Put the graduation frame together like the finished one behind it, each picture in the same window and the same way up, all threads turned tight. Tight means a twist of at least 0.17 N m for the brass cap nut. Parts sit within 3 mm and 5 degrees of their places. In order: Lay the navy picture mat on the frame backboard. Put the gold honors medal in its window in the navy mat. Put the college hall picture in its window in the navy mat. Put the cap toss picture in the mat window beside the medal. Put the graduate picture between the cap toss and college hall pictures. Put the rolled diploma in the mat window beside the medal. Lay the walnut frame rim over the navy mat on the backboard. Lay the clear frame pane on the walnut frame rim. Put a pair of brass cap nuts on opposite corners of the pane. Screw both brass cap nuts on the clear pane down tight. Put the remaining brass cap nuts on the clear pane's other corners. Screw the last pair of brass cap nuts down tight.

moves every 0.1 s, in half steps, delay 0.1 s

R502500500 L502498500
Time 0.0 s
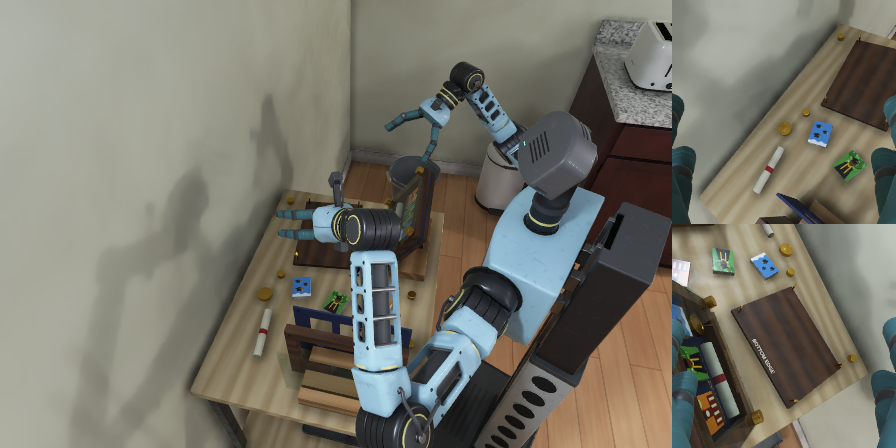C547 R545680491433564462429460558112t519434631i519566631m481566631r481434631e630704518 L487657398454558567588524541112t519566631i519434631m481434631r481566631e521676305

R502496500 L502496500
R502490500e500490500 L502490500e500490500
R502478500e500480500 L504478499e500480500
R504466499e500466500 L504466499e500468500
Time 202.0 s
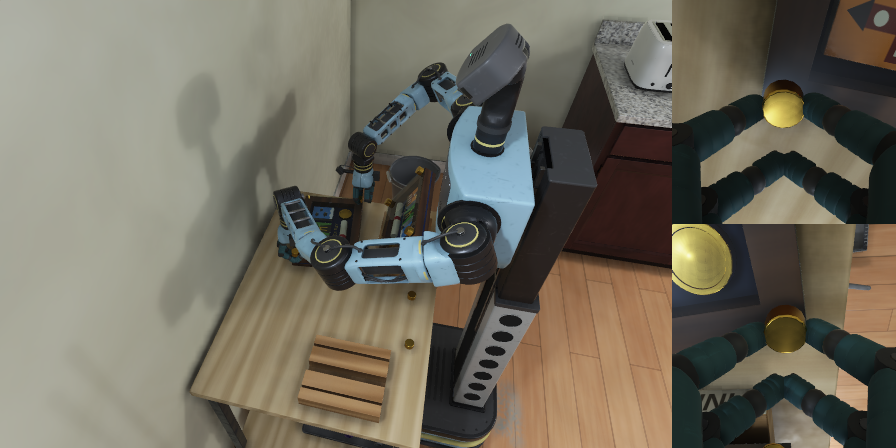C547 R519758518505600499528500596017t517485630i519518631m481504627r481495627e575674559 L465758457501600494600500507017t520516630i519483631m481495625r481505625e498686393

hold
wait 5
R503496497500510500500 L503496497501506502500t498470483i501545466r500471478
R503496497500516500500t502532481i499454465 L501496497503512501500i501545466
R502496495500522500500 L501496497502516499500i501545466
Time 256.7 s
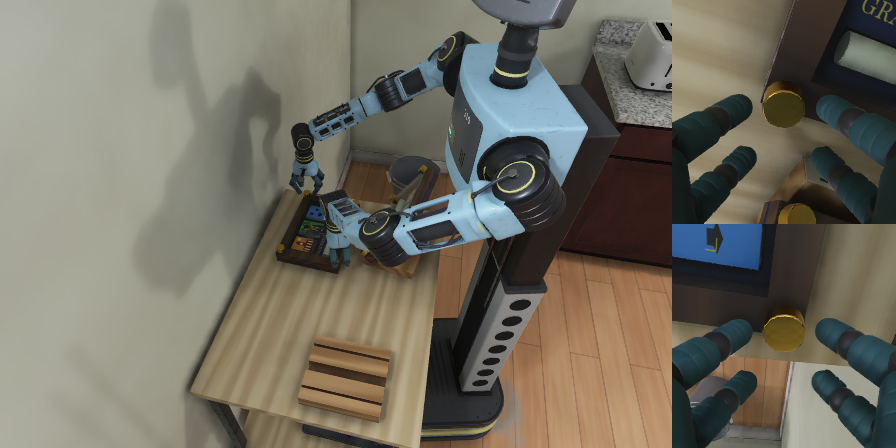C547 R470757532500600505400500500036t518474631i519526631m481526631r481474631e540668535 L499756455505600501483500599036t519526631i519474631m481474631r481525631e524666392

R478498488501332501500 L487500518500334500500
R484498482500334500500e479484497 L484500515499334501500
R486498479500334500500 L482498511499334501500
R492496476500334500500 L479498505499334501500
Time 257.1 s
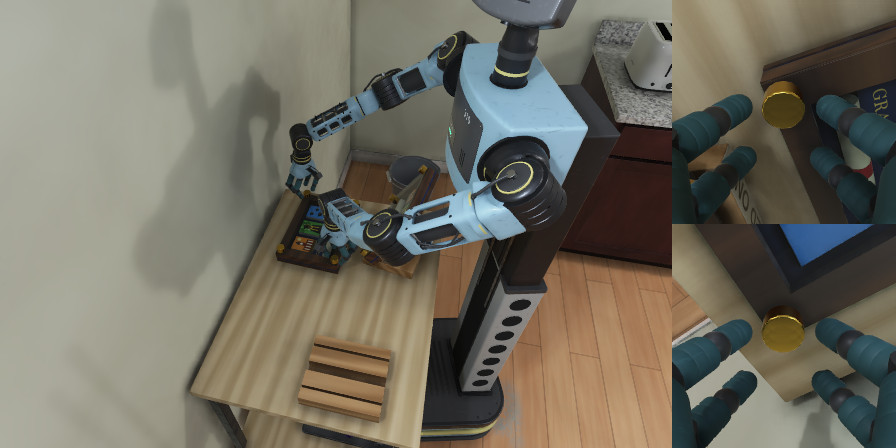C547 R466757529496600503446500416036t518474631i519526631m481526631r481474631e537666535 L496757458502600504408500539036t519526631i519474631m481474631r481526631e527668395

R496496475501332501500 L479498500501334501500
R503498473501332501500 L478498494501334501500
R509498473501332501500 L481500488501334501500e516516504
R514500475500332500500 L484502482500332500500e517518502
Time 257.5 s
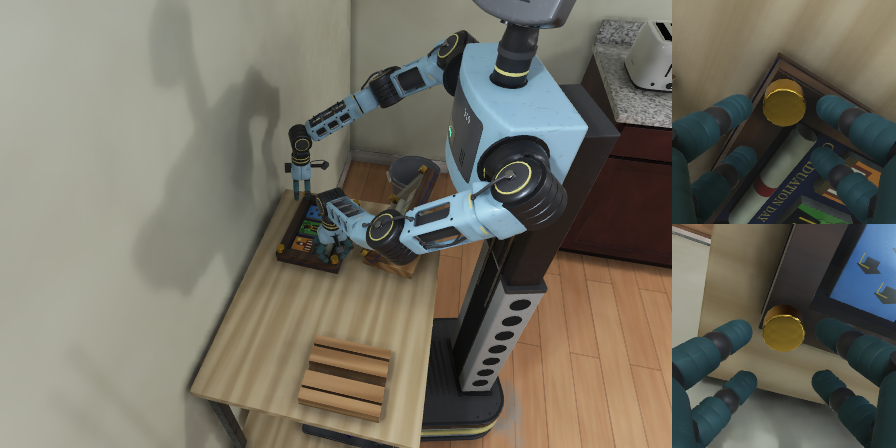C547 R466756526495600499521500402036t518474631i519526631m481526631r481474631e536665536 L493757458498600505407500464036t519526631i519474631m481474631r481526631e528669395

R517500478500334500500t500505500i500495500m500495500r500505500 L485502478500332500500t500495500i500504500m500505500r500495500e517516502
R521500484500334500500 L490502475500334500500t500491500
R522498488500342500500t500505500i500495500m500495500r500505500 L493500475499342501500t500496500i500504500m500505500r500495500
R519498491500382500500t500505500i500495500m500495500r500505500 L499498480499384501500t500496500i500504500m500505500r500495500
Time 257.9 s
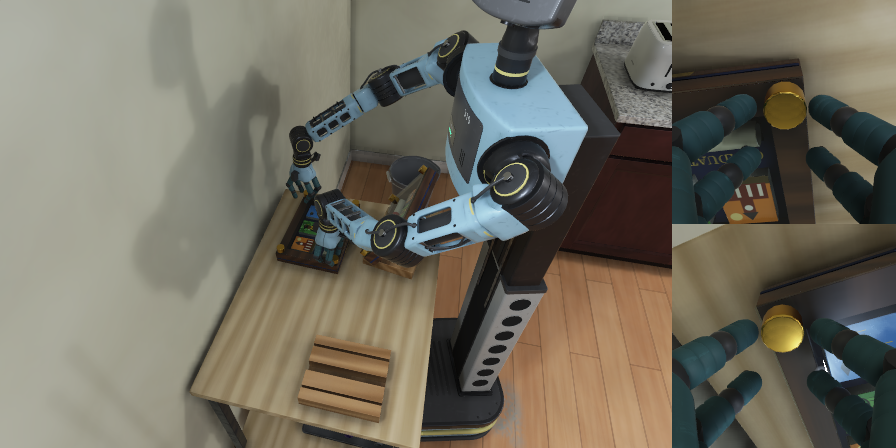C547 R468757523498600495593500464027t518479631i519522631m481522631r481479631e535663537 L490757455495600501480500402026t519520631i519477631m481479631r481521631e531672395

R514498494500430500500t500501500i500499500m500499500r500501500 L501498487499430501500t500501500i500504500m500504500r500496500
Rt500504498i500494498m500494498r500506498 Li500504500m500503500
Rt500509497i500487496m500487496r500512496 L503498497501490501500t500499500i500501500m500502499r500497499
Rt500513495i500481492m500481492r500518492 Lt500493499i500508498m500509497r500491497
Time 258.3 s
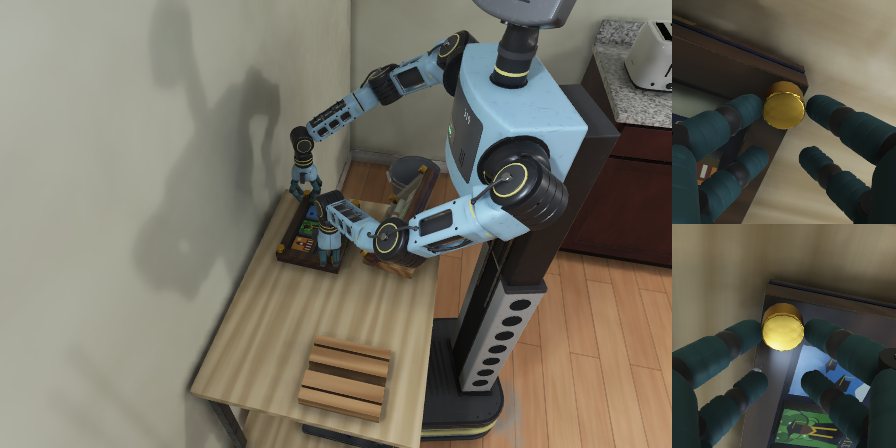C547 R470757522500600495600500494020t518481630i519518630m481515630r481485629e535663537 L490757453495600499510500401024t519520631i519480631m481483631r481517631e532673395

Ri500483493m500486494r500514494 Lt500489497i500515495m500516494r500484494
Rt500513495i500482493m500491496r500510496 L501498499t500488496i500518493m500517493r500483493
R501498499500508500500r500507498 L503498500500508500500t500487495i500520492m500513494r500487494
R494498500500550500500t500513496r500506498 L503498506500550500500t500488496i500517493m500507497r500493497
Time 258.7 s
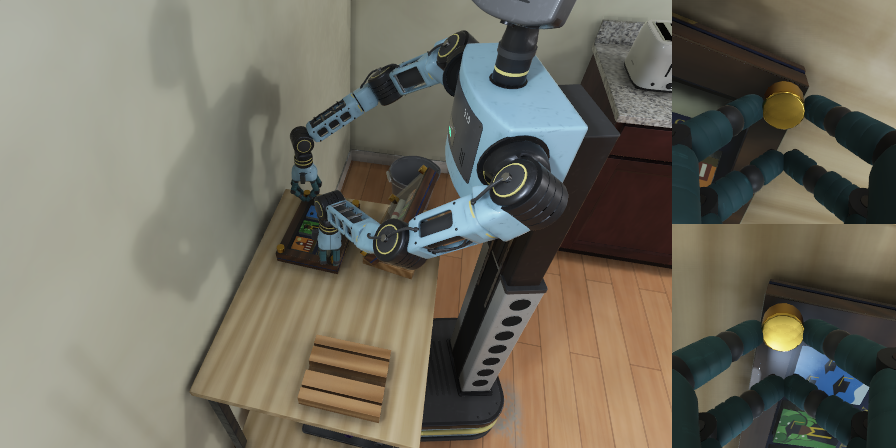C547 R470757522500600495600500493019t518482630i519517630m481506626r481494626e535663537 L490757453495600500509500400019t519518630i519482631m481494627r481506627e532673394

R487498502500598500500 L505498513500598500500t500490497i500515495m500504499r500496499
R483498506501636501500 L508498518500636500500t500491497i500513495m500503499r500497499
R482498511501656501500e494506489 L512498519500656500500t500492498i500511497m500502500r500498500
R485498516500664500500t501512496i500483494m500495498r500505498e495504490 L516498518500662500500t500494498i500509497m500500501r500500501
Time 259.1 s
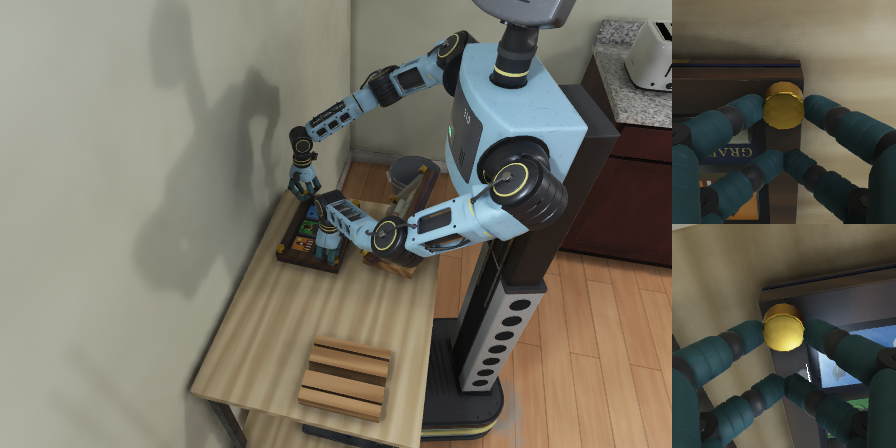C547 R467757523497600496579500439019t518482630i519517630m481506627r481494627e535664536 L490757456495600502452500412019t519518631i519482631m481493628r481506628e531671395

R490498520500666500500t501511496i500484494m500496498r500504498 L522498515500664500500t500495499i500508498m500499501r500501501
R494498522500668500500m500496499r500503499 L524498509500666500500t500496499i500506498m500497501r500503501
R501498523500668500500t500510497i500485495m500497499 L526498505500666500500t500497499i500504499m500496501r500504501
R507496522500668500500i500486495r500502499 L528498499500666500500i500503499m500496501r500504501
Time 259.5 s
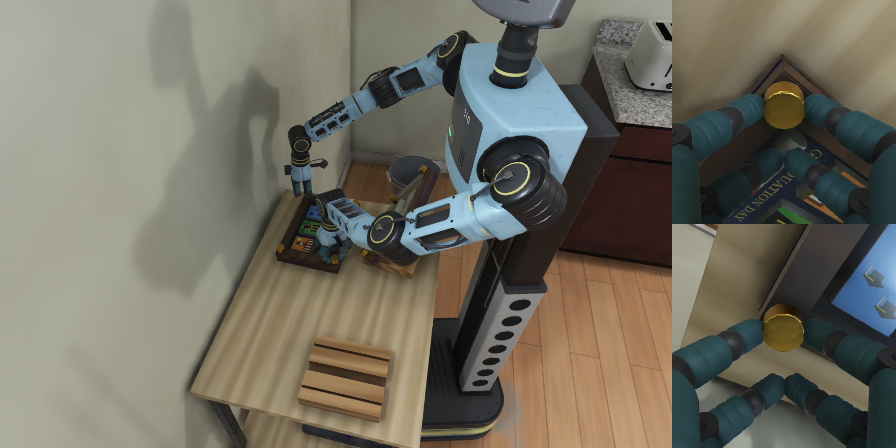C547 R465757527495600500503500400019t519482630i519518630m481507627r481494627e535665535 L493757458499600505402500481021t519518631i519481631m481491629r481509629e529669395

R514498521500668500500t500509497m500498499 L528498493500666500500t500497499m500496501r500504501
R516498518500668500500i500487495m500499499r500501499 L525498488500666500500i500504499m500498501r500502501
R522498515500668500500t500508498i500488496m500499500 L523498483500666500500t500495499i500508498m500502499r500498499
R524496509501668501500m500499500r500501500e508508500 L519498479500666500500t499493498i500511497m500506498r500494498
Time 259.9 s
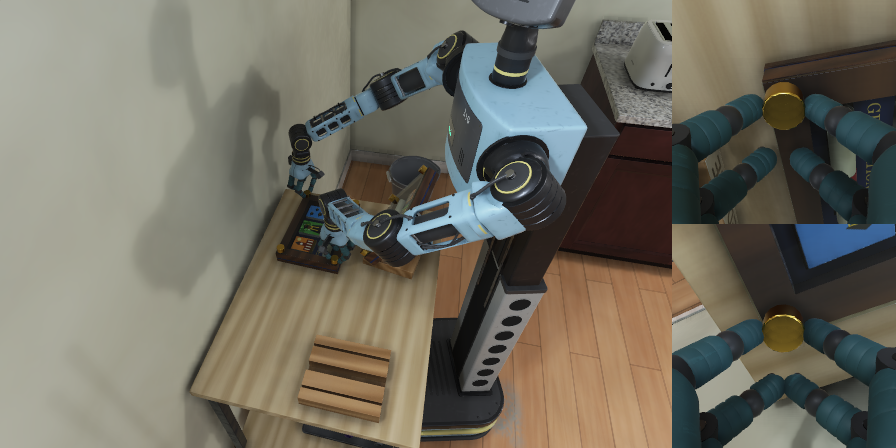C547 R467757530497600503432500427019t518482631i519518631m481507627r481493627e537666535 L497757458502600504416500555021t519518631i519481631m481488630r481512630e527668394

R527496506501668501500 L516498477500666500500
R527498500500666500500 L510498474499666499500t500494498i500508497m500502499r500498499
R528498493500666500500t500507497i500490496m500501500r500499500 L506498473499666499500t500496499i500506498m500498501r500502501
R525498488500666500500t500506498i500492497m500502501r500497501 L499498472499666499500t500497499i500505498m500496501r500504501
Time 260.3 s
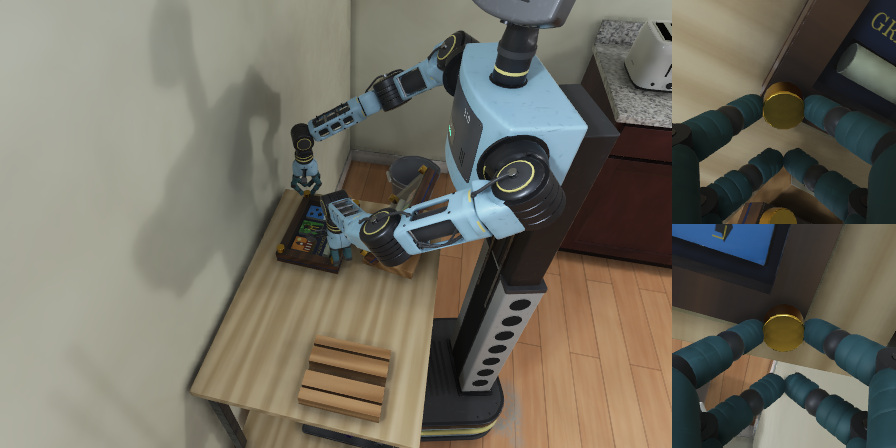C547 R471757532501600505402500518020t518482631i519518631m481507628r481493627e539668535 L499757454505600500501500600020t519518631i519481631m481492628r481508629e524665393

R523496483500668500500t500505498i500493498m500504501r500496501 L495498473500666500500i500504499m500496501r500504501
R519496479500668500500t501506498i500490497m500501500r500499500 L488498475500666500500t500498500i500503499m500496501r500504501
R514498475500668500500t501508498i500487496m500497499r500503499e511518485 L485498478500666500500t500497500i500504499m500499501r500501501
R510498474500668500500t501511497i500483494m500492497r500508497e508518485 L479498484499666499500t500494498i500508497m500503499r500497499
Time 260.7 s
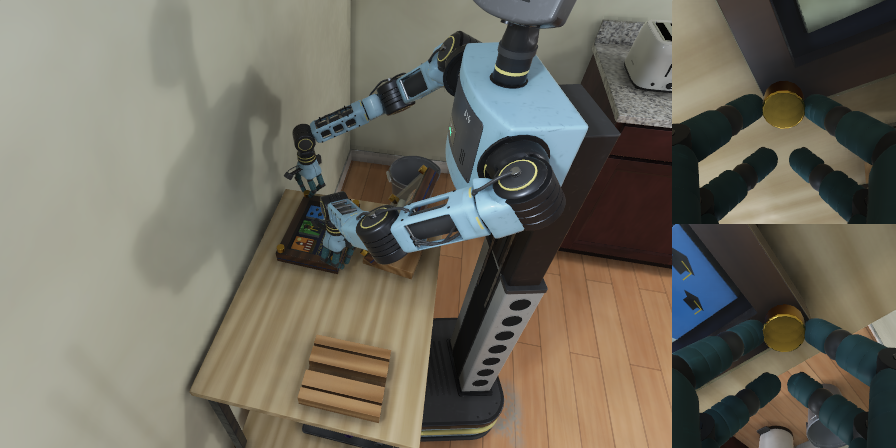C547 R474757529505600503453500588020t518482631i519518631m481509628r481491628e542671534 L497757450502600496578501563021t519519631i519481631m481488630r481512630e522662392

R504498471500668500500t500511496i500482493m500492497e506518481 L478498488499666499500
R499496472500668500500t500510496i500485494m500496498r500504498e506518478 L477498495499666499500t500496498i500506498m500501499r500499499
R495496473500668500500t500506498i500490497m500499500r500501500e503520476 L477498501500668500500t500497499i500504499m500499500r500501500
R489496476500666500500t500502500i500497499m500500499r500501500e502520472 L478498507500668500500t500499500i500501500
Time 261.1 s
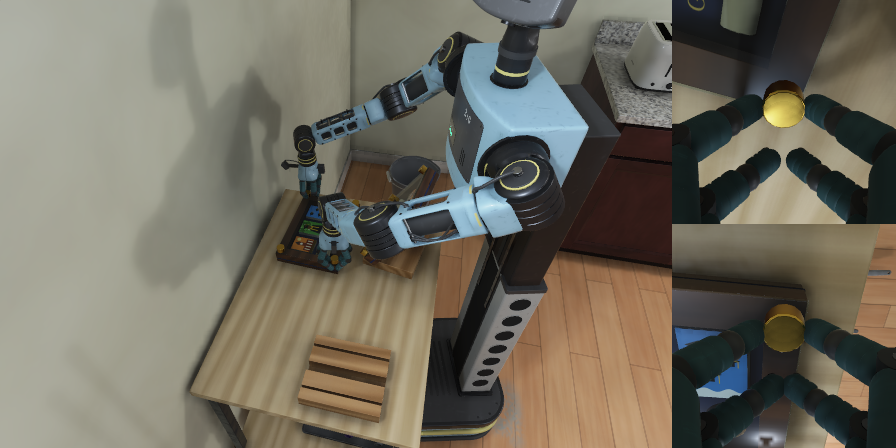C547 R474757525505600498539500592020t518483631i519518631m481506627r481493627e543674531 L493757449499600495598500480021t519518631i519481631m481490629r481510629e521660394

R485498481501650501500t500499500i500501500m500501500r500499500e500518473 L482498508500650500500t500501500i500499500
R495498490501568501500t500497500i500503500m500503500r500497500e498508487 L493498505500568500500t500503500i500497500m500496501r500504501
R506498500501472501500t500495500i500504500m500505500r500495500 L505500494500472500500t500505500i500495500m500494501r500506501
R515498511500394500500t500492500i500508500m500514502r500487502 L517498491500394500500t500508500i500492500m500488501r500513501
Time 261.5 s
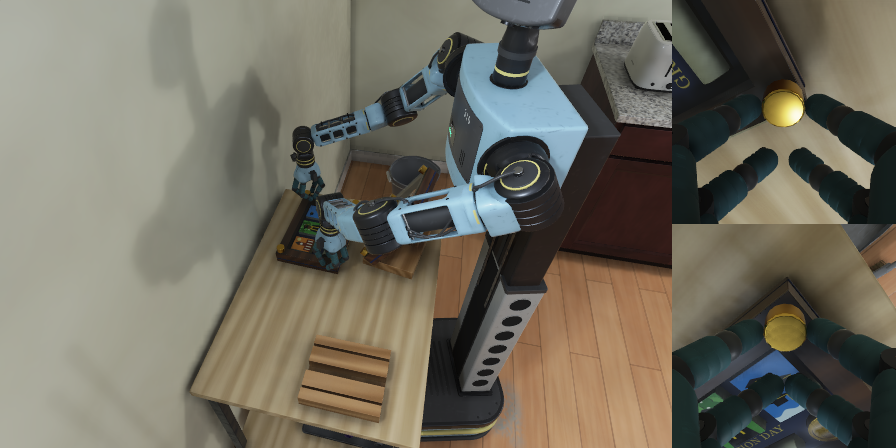C547 R473757523503600496579500562026t518479631i519522631m481509627r481491628e544676529 L491757450496600496576500435027t519521631i519478631m481487630r481513630e521659395

R515498516500354500500t500495500i500505500m500514503r500486503 L524498489500354500500t500505500i500496500m500489501r500512501
R512496522500338500500i500502500m500512503r500488503 L527498492500340500500m500491501r500509501
R508496524500334500500m500507502r500492502 L527498497500336500500
R502496524500334500500m500504501 L527496503500334500500e511520491
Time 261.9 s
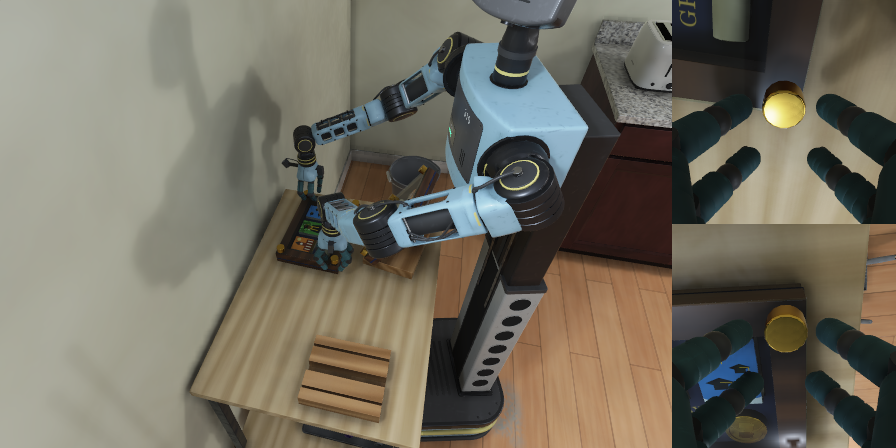C547 R474757526505600499521500598036t518474631i519526631m481523630r481478630e543674531 L494757449500600495600500497036t519526631i519474631m481476631r481524631e521660393

R497496521500334500500 L524496509500334500500
R491496522500334500500 L523498513500334500500r500501500
R487496518500332500500m500501500r500499500 L518498516499334501500m500499500
R482496514500332500500e479478508 L514498518499334501500
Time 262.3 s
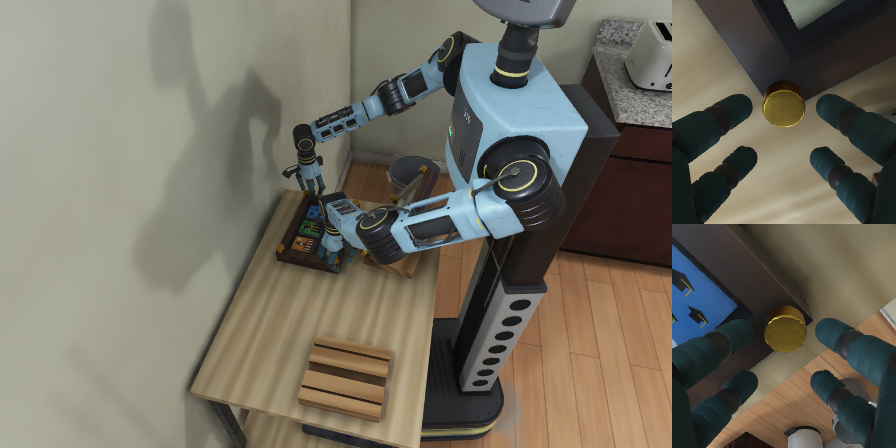C547 R473757530503600504429500571036t518474631i519526631m481525631r481475631e541670534 L498757451505600497557500582036t519526631i519474631m481475631r481525631e523664392

R481498509500332500500e478480507 L508498521500334500500
R478498504501334501500e478482504 L504498522501334501500
R477498498501334501500 L498500523501334501500
R477496493501334501500 L492500520500334500500
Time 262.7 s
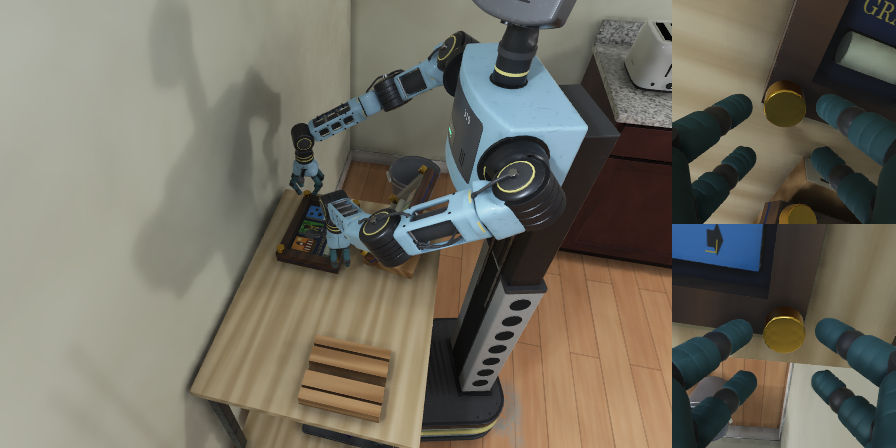C547 R469757531499600505401500489036t518474631i519526631m481526631r481474631e539667536 L499757455505600502472500596036t519526631i519474631m481474631r481526631e525666392

R481498488500332500500 L488500519500334500500
R484496482500332500500 L484498515500334500500
R488498478500332500500 L481498509500334500500
R492498476501332501500 L479498505500334500500
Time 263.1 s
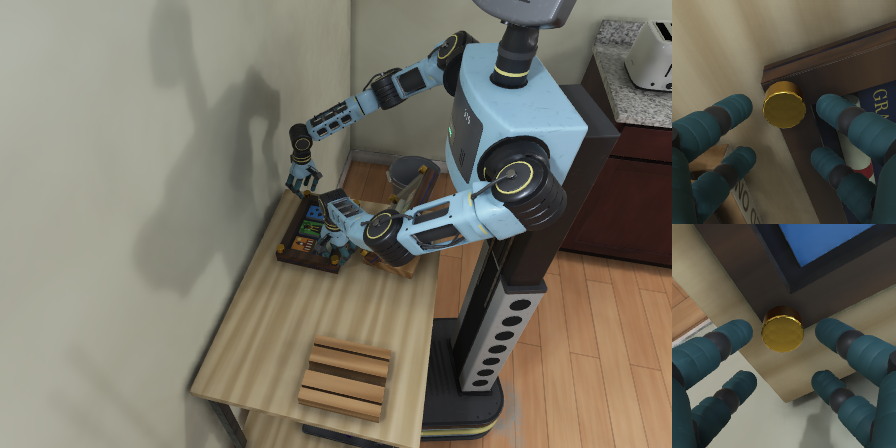C547 R466757529496600503446500416036t518474631i519526631m481526631r481474631e536666535 L496757458502600505408500539036t519526631i519474631m481474631r481526631e527668394

R496498475501334501500 L479498500500334500500
R503498473501334501500 L478498494499334501500
R507498474500334500500 L481500488499334501500
R512498475500332500500 L482500484500334503500
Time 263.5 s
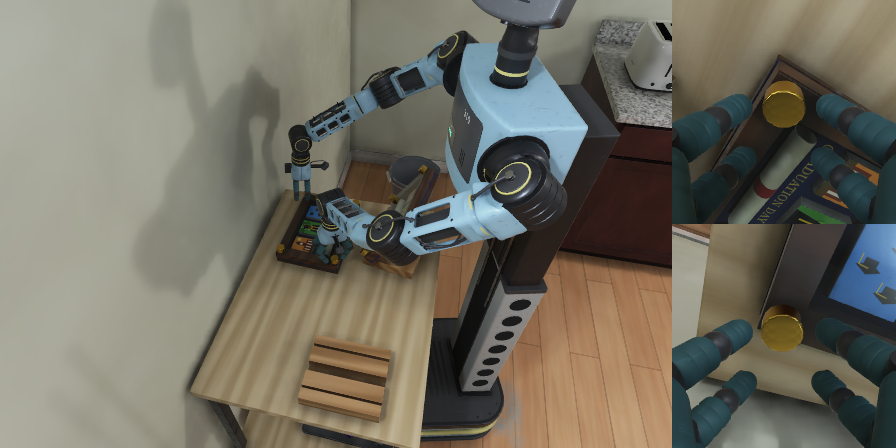C547 R466757526495600499521500402036t518474631i519526631m481526631r481474631e536665535 L493757458498600505407500463036t519526631i519474631m481474631r481526631e528669395

R517500478500332500500t500505500i500495500m500495500r500505500e492488503 L486502479501334501500t499495500i500505500m500505500r500495500
R522500482500332500500 L490502475501334501500
R525500488500342500500t500505500i500495500m500495500r500505500 L493500475500342500500t500495500i500505500r500495500
R520498493500382500500t500505500i500495500m500495500r500505500 L498500482500382500500t500495500i500505500m500504500r500495500
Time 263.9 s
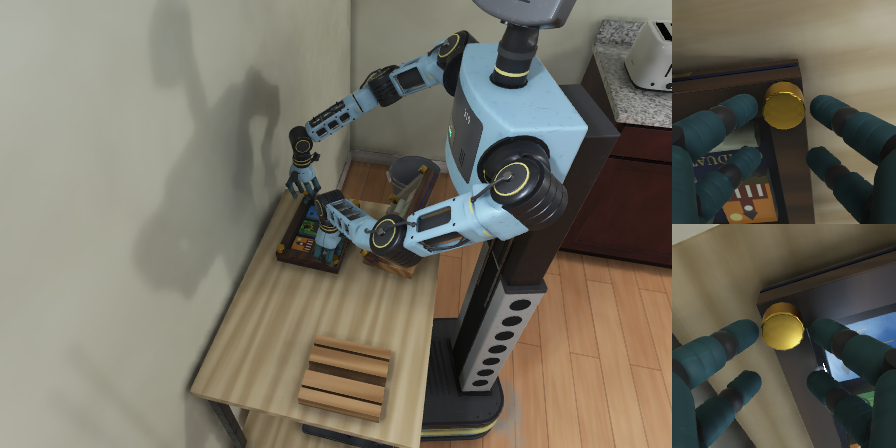C547 R468757523498600495593500464026t518479631i519522631m481521631r481478631e535663537 L490757455495600501479500402027t518521631i519478631m481478631r481521631e531672394

R513498495t500501500i500498500m500499500r500501500 L501498487t500496500i500505500m500504500r500496500
R507498495500470500500t500504499i500493498m500494498r500506498 Lt500499500i500503500m500502500
Rt500508497i500487495m500487495r500513495 Lt500494498i500509497m500508497r500492497
Ri500487495 Lt500490496i500517493m500515494r500485494
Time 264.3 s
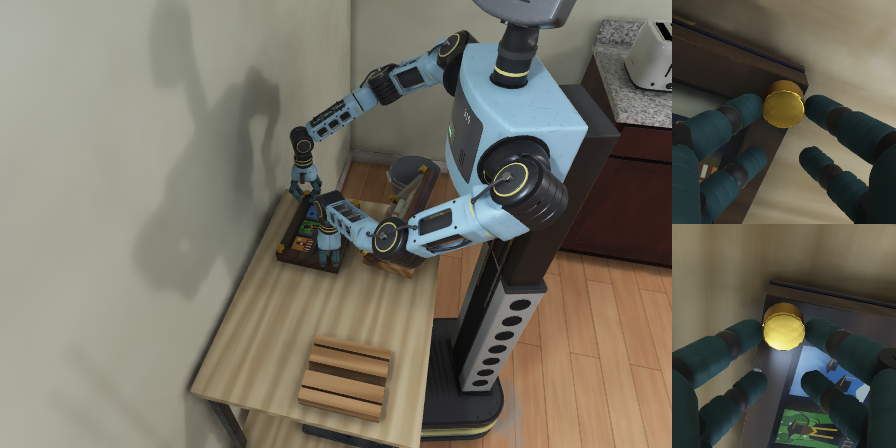C547 R470757522500600495600500494021t518481631i519518631m481515629r481485629e535663537 L490757453495600499509500400022t518519631i519481631m481482630r481516630e531672394

Rt500508497m500492497 Lt500488495i500520492m500517493r500484493
R501496499500508500500t500510497i500486495m500495498r500505498 L503498500500508500500t500487496i500521492m500513495r500487495
R496496502500550500500m500497499 L503498506500548500500t500488496m500507498
R487498505500598500500i500485495m500497499r500503499 L505498513500596500500t500492498i500515495m500500501r500499501
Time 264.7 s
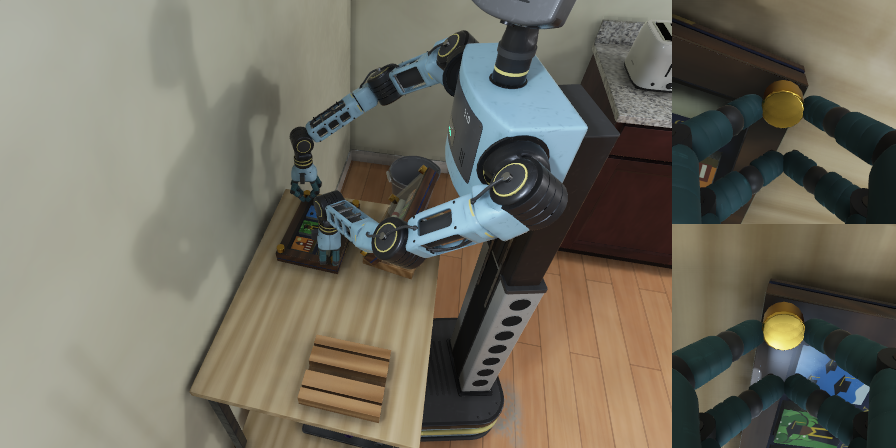C547 R469757522500600495599500488019t518482630i519518630m481507626r481493626e535663537 L490757454495600500504500400019t518517630i519482631m481494627r481506627e531672394

R483498509500638500500 L508500518500636500500t500493498i500513496m500499501r500501501
R484498512501656501500t500511496i500484494m500496499r500504499 L512500519500656500500t500494498i500512496r500502500
R487498518501664501500i500482493m500494498r500506498 L518500516500662500500i500511496m500498500r500502500
R491498519500666500500t501512496e497506492 L522498515501664501500t500495499i500510497m500498501r500502501
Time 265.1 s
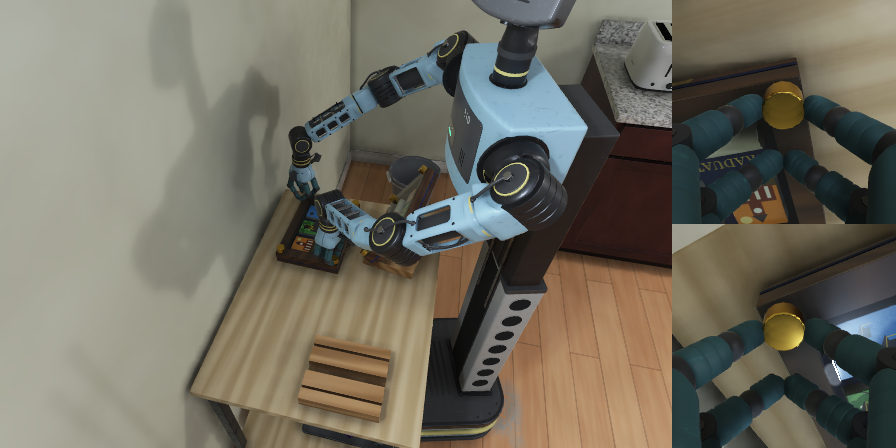C547 R467757524497600496572500431019t518482630i519518631m481506627r481493627e535664536 L490757456496600503443500418020t518518631i519482631m481492628r481508628e530671395

R497498521500668500500t501511496m500495498r500505498 L524498509501666501500m500498501r500502501
R501498523500668500500i500484494m500496499r500504499 L527498506500666500500t500493498i500512496m500501500r500499500
R507498522500668500500t500510497i500485495m500498499r500503499 L528498499500666500500t500493498i500511497m500501500r500499500
R514498521500668500500t500509497i500486495r500502499 L528498493500666500500t500494498i500509497m500499500r500501500
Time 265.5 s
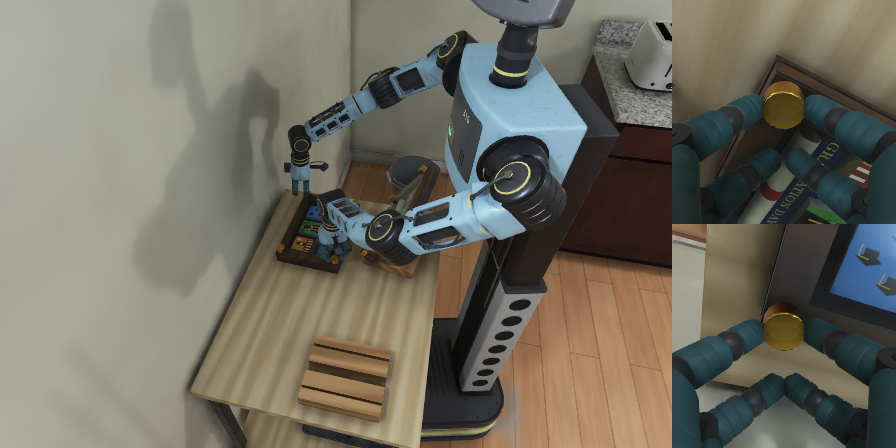C547 R465757528495600500491500400019t518482630i519518631m481506627r481494627e535665535 L494757458499600505400500491020t518518631i519482631m481491628r481509628e528669395

R519498518500666500500t500508497i500487495m500499499r500501499 L525498488501666499500t500495499i500508498m500497501r500503501
R522498515500666500500t500507498i500488496m500501500r500499500 L522500482500666500500t500496499i500506498m500496501r500504501
R524498509500668500500 L520500478500668500500m500496501
R527498503500668500500t501508497i500487495m500499499r500501499e510508498 L514498475500668500500e491492495
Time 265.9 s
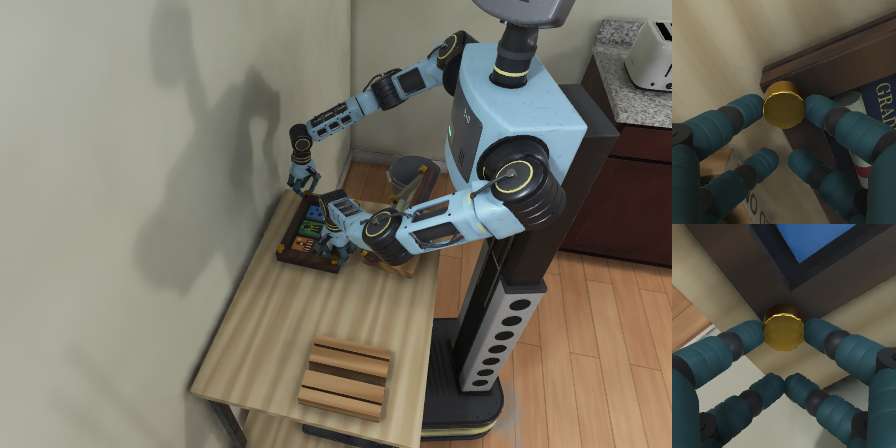C547 R467757531497600504417500444020t518482631i519518631m481508627r481493627e537667535 L498757457503600504430500572020t519518631i519481631m481488629r481511629e526667394

R528498499500668500500t501509497i500486495m500497499r500503499 L510498474499666499500t500495498i500509497m500501500r500499500
R528496493500668500500t501510497i500485495 L504498471499666499500t500493497i500511496m500504498r500496498
R526496486500668500500t500511496i500483493m500495498r500505498 L499498472499666499500t500492497i500513495m500506498r500494498
R523496481500668500500i500484494m500496498r500504498 L493498472500666500500t500491498i500515495m500506498r500494498
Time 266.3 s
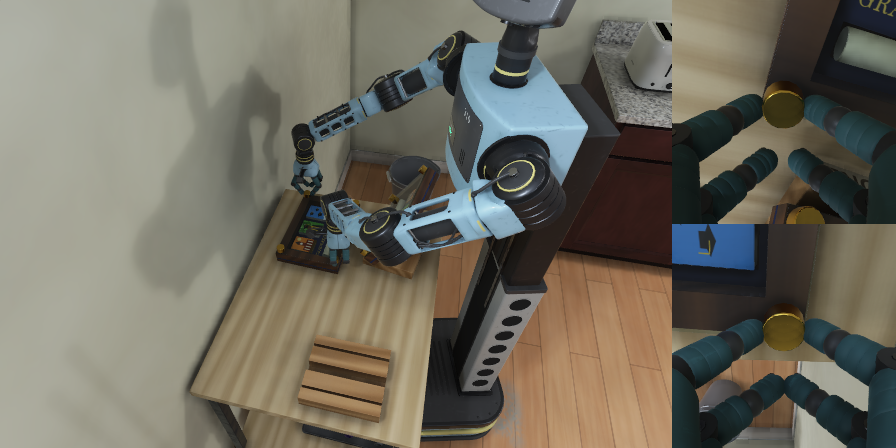C547 R472757532502600505408500540019t518482631i519518631m481507627r481493627e540669535 L499757453505600498523501597020t519518630i519482631m481490628r481509628e524665392

R519498477500666500500t500510497m500497499r500503499 L489498476501666499500t500489496i500517493m500507497r500493497
R513496474500666500500t501509497i500486495m500498499r500502499 L484498479501666499500t500490497i500516494m500505498r500496498
R509496473500666500500e506518484 L481498485500666500500t500492498i500513496m500501500r500499500
R504496471500668500500t501508498i500487496m500499500r500501500e506518484 L477498490500666500500t500494498i500511496m500498501r500502501
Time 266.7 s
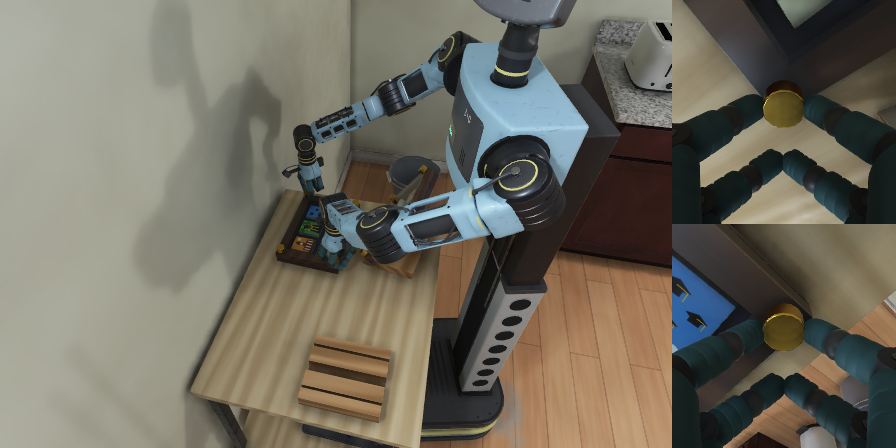C547 R475757529505600502463500593019t518482631i519518631m481507627r481493627e542671534 L497757450503600496584500554019t519518631i519482631m481493627r481506627e523663392

R497496470500668500500e505518480 L477498495500666500500t500495498i500509497m500497501r500504501
R492498473499668501500t500506498i500490497m500499500r500501500e503518476 L477498501500666500500t500497499i500506498r500503501
R486498477500668503500t500502499i500497499m500499500r500501500e502518472 L478498507500666500500t500498500i500502500m500501500r500499500
R485498481501650501500t500499500i500501500m500501500r500499500e499516472 L483498509500650500500t500501500i500499500m500501499r500499499
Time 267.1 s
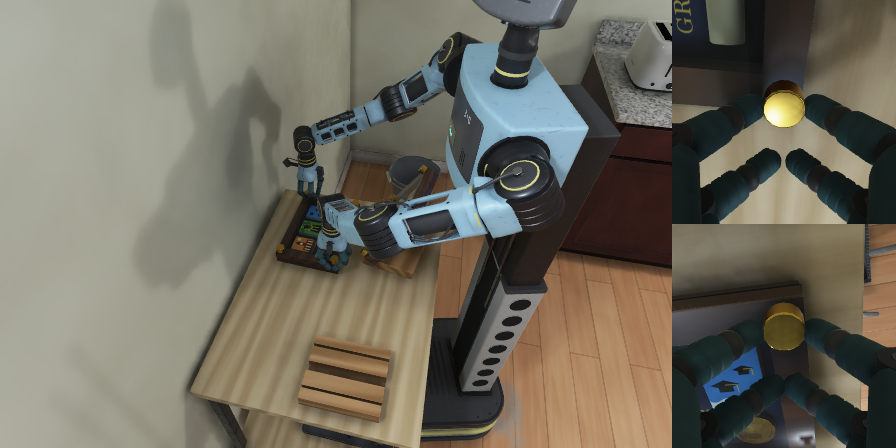C547 R474757525505600497549500587020t518482631i519518631m481507627r481493628e543674531 L493757449498600495595500469020t519518631i519481631m481490628r481509628e521661393

R494498489500568500500t500497500i500503500m500503500r500497500 L493498505499570501500t500503500i500497500m500498500r500501500
R506498500500472500500t500495500i500504500m500505500r500495500 L505498494499474501500t500505500i500495500m500495500r500504500
R513498509500392500500t500492500i500507500m500513502r500487502 L517498491500394500500t500508500i500492499m500487502r500513502
R515496516501354501500t500495500m500514503r500486503 L524500489500354500500t500505500i500495500m500487503r500514503
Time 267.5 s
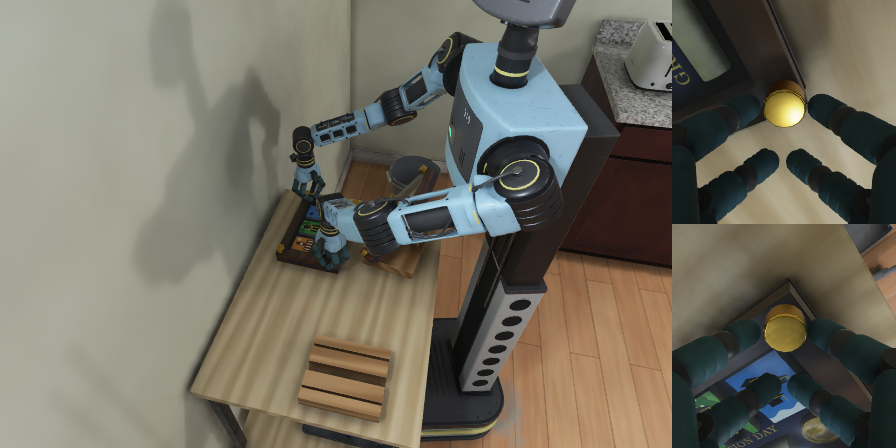C547 R473757524504600497568500574031t518476631i519523631m481513628r481487628e543675529 L492757450497600495585500447031t519524631i519476631m481486628r481513628e521660394

R512496519500340500500i500503500m500512503r500488503 L527498492500340500500i500498500m500489503r500512503
R508496524500336500500 L527498497500336500500r500508502
R502496524500334500500m500504501r500496501 L527496503500334500500m500496501
R495496523500332500500e482474519 L524496509500334500500
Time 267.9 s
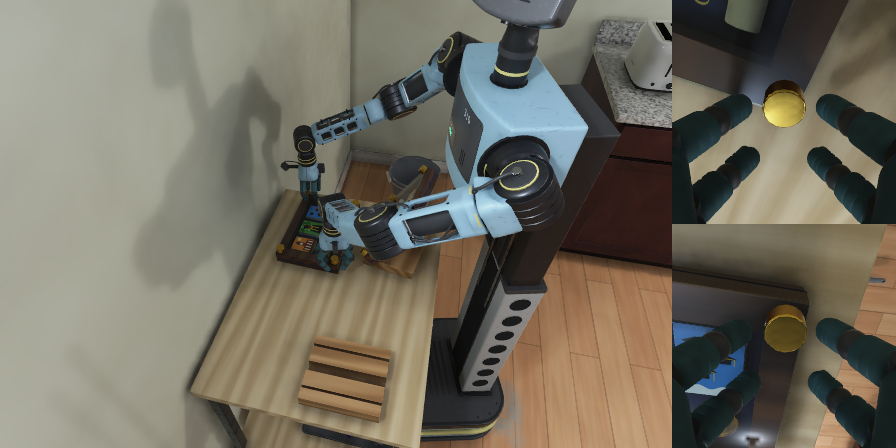C547 R474757527505600500499500600036t518474631i519526631m481524631r481476631e543673532 L495757449501600495598500519036t519526631i519474631m481476631r481524631e521661393

R491496522500332500500r500498500 L522498512500334500500
R487496518500332500500m500501500 L518498516499334501500
R484496515500334500500 L514500521500334500500
R481498509500334500500 L509498522500334500500
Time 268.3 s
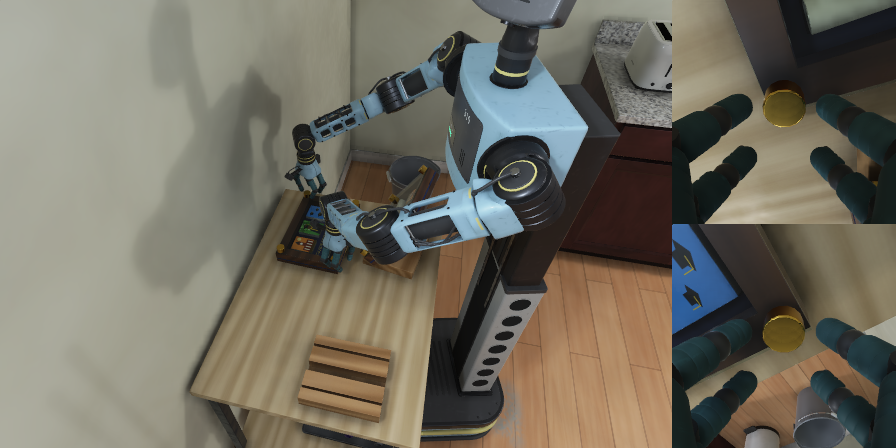C547 R472757531503600504415500553036t518474631i519526631m481525631r481474631e540669535 L498757452505600498537500593036t519526631i519474631m481475631r481525631e523664392

R478498504500334500500 L504498522500334500500e519520506
R477498498500332500500 L497498521500334500500
R477496493501332501500 L491498519499334501500
R480496487501332501500 L487500518499334501500
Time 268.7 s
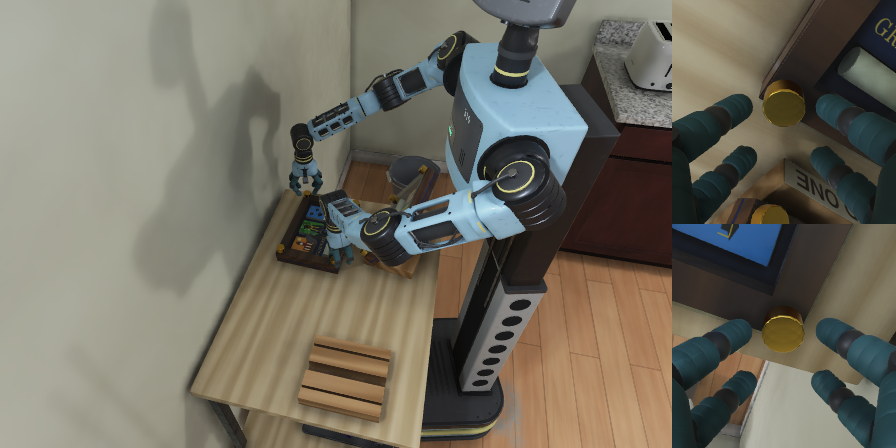C547 R468757531498600505405500467036t518474631i519526631m481526631r481474631e538667535 L498757456505600502452500587036t519526631i519474631m481475631r481525631e526667393

R484496482501334501500 L485500513500334503500
R488498478500334500500 L482498511501334501500
R492498476500334500500 L479498505501334501500
R496498475500332500500 L477498498500334500500
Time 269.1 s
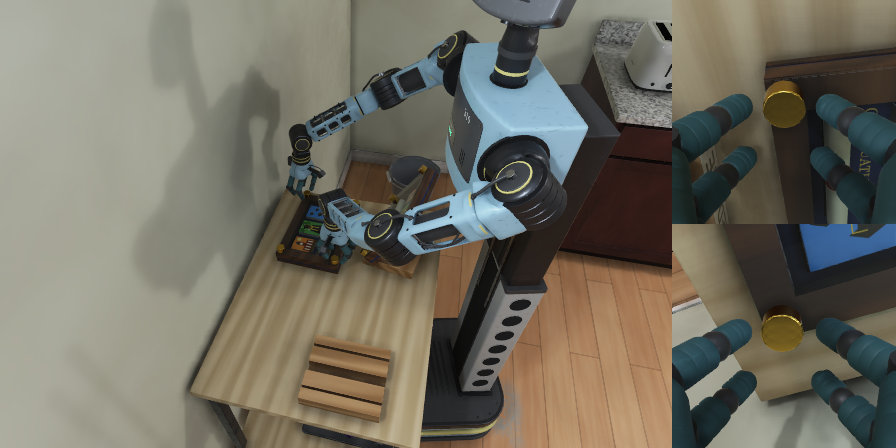C547 R466757529495600502455500410036t518474631i519526631m481526631r481474631e536666535 L496757458501600505404500529036t519526631i519474631m481475631r481525631e527668394

R503498473501332501500e489488503 L478500494500334500500
R507498474501332501500 L481500488500334500500
R514500475500332500500 L482500484501334501500
R519500479500334500500t500505500i500494500m500495500r500505500 L486500479501334501500t500495500i500506500m500506500r500495500
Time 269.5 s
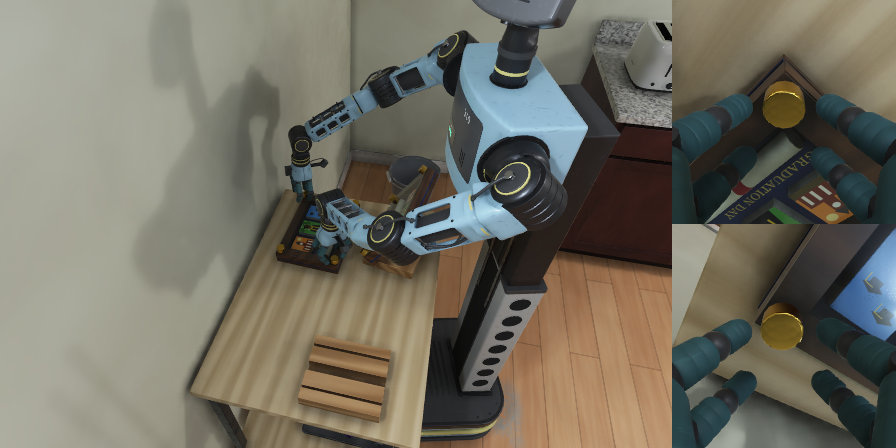C547 R466757525495600498542500409036t518474631i519526631m481526631r481474631e535664535 L492757458497600504417500444036t519526631i519474631m481474631r481525631e529670395

R522498482500334500500 L490500475500334500500
R523498486500342500500t500505500i500494500m500495500r500505500 L493500475500342500500t500495500i500506500m500506500r500495500
R519498491500382500500t500505500i500494500m500495500r500505500 L498500482500382500500t500495500i500505500m500505500r500495500
R513500495500430500500t500502500i500498500m500498500r500502500 L501500487499430501500t500498499i500503499m500503499r500497499
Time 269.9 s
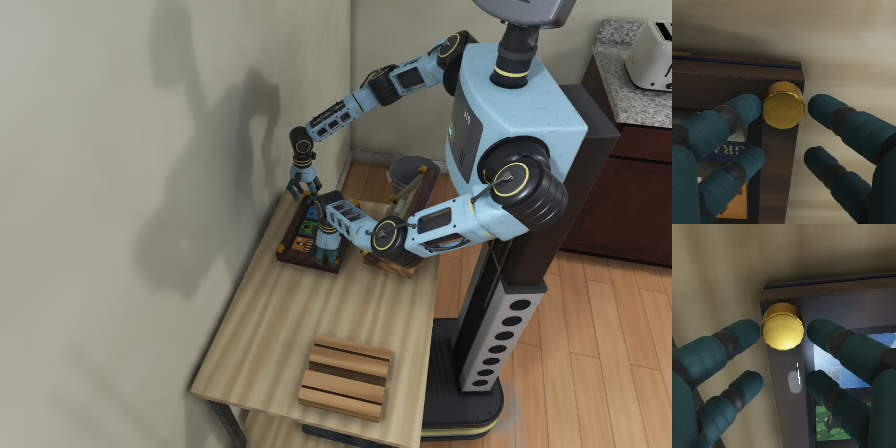C547 R469757522499600495598500481024t518480631i519520631m481520631r481480631e535663537 L490757454495600500497500400024t519520631i519480632m481481631r481520631e531672394

Rt500503499i500494498m500494498r500505498 Lt500495498i500509497m500508497r500492497
Rt500507497i500487495m500488496r500512496 L503498497t500491497i500516494m500515494r500486494
Rt500512496i500480492m500482493r500518493 Lt500489496i500520492m500517493r500483493
Rt500511496 Lr500488495
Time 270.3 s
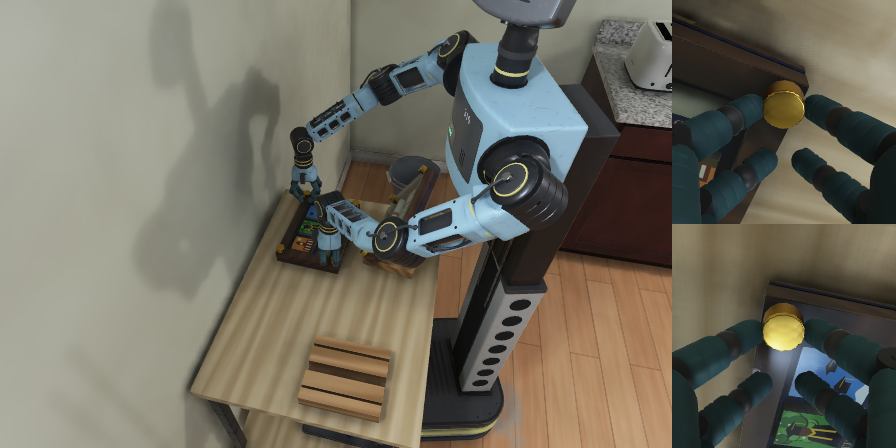C547 R470757522500600495600500494020t518482630i519518631m481512629r481487629e535663537 L490757453495600499510500400020t519518630i519482631m481491628r481510628e532672395

R501496499500508500500t500512496i500480492m500490496r500510496 L503498500500508500500t500488496i500520492m500508497r500492497
R494496500500550500500 L503498506500550500500
R487498502500598500500 L505498513500598500500
R483498506500636500500m500494497 L508498518500636500500
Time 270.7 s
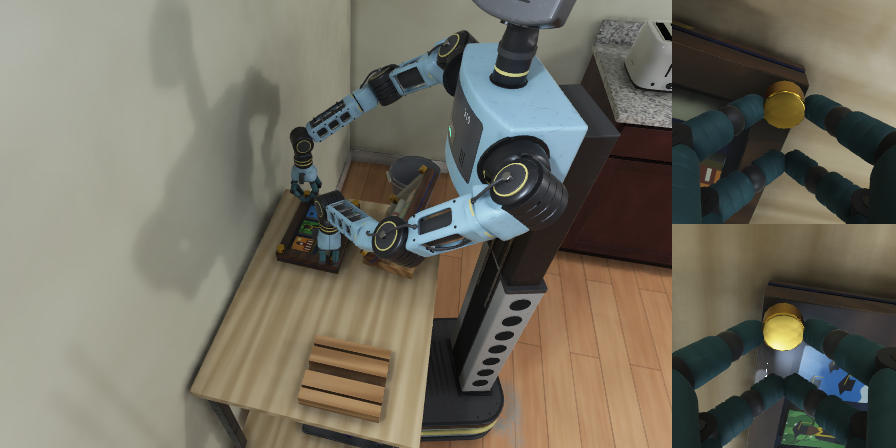C547 R469757522499600495597500475019t518482630i519518631m481506627r481494627e535663536 L490757454495600500491500400019t519518630i519482631m481495627r481507627e531672395

R484498512500656500500e495504490 L512498519500656500500
R485498516501664501500i500481493m500495498r500505498 L518498516500662500500
R490498520501666501500 L522498515501666499500t499489497i500519493m500506498r500494498
R494496522500668500500 L524498509501666499500
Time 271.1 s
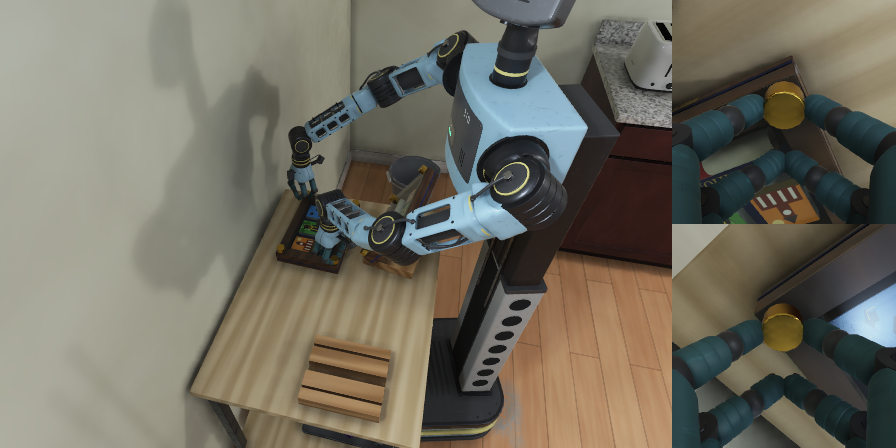C547 R466757524496600497555500417019t518482630i519517631m481506627r481494627e535664535 L491757457496600503427499432019t519518630i519482631m481495627r481507627e530670395

R501496523500668500500t500511497i500482493m500496498r500504498 L526498505500666500500i500518494m500505498
R507498522500668500500t500510497i500483493 L527498497500666500500t500491497i500515494m500503498r500497498
R512498522500668500500i500484494m500497499r500503499 L528498493500666500500t500493498i500512496m500500499r500499500
R516498518500668500500t500509497i500486495m500499499r500501499 L525498488500666500500t500495499i500510497m500497501r500502501
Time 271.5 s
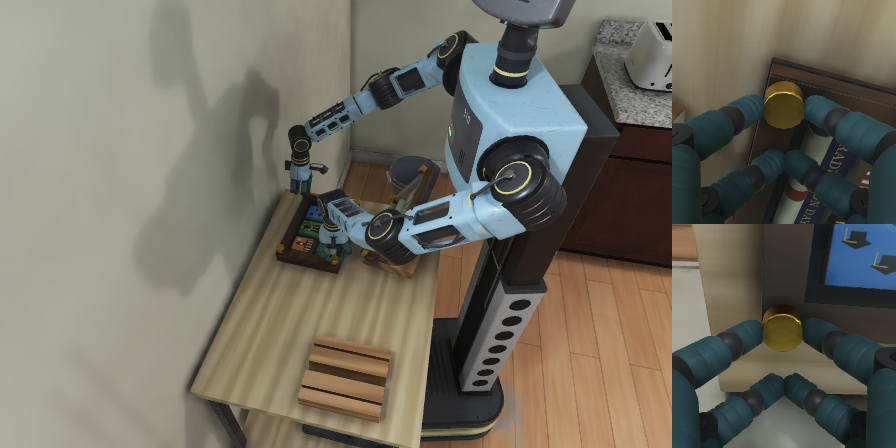C547 R466757529495600502459500409019t518482631i519517631m481506627r481493627e536666535 L495757458501600505403500525020t518518631i519482631m481494627r481507627e527668395

R521496516500668500500t501508498i500487496r500501500 L523498483500666500500t500496499i500508497m500497501r500503501
R526498510500666500500i500488496m500501500r500500501e508508500 L519498479500666500500m500497501r500503501
R527498506500666500500e510508501 L516498477500666500500t500496499i500507498m500497501r500504501
R528498499500666500500t500507498i500488496r500499500 L510498474500666497500m500498501r500502501
